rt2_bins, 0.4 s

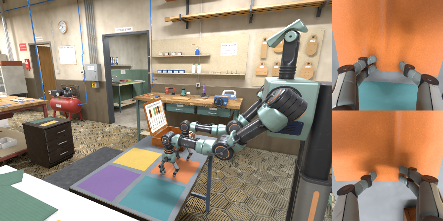R 585 -110 818, 3 7 -100, 100 -1 3, 49, tips 0 -33 146, 12 32 146, -12 32 147. L 599 106 818, 3 -7 -100, -100 1 -3, 49, tips 0 34 145, 12 -32 147, -12 -33 147. Base. Camera 191 1013 1458, 41 -88 -24, -91 -42 0

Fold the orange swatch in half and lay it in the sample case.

0 128 128 128 128 128 128 204 128 130 128 128 125 128 128 125 128 128 128 128 128 128 128 204 128 127 128 128 131 128 128 132 128 128 128 128
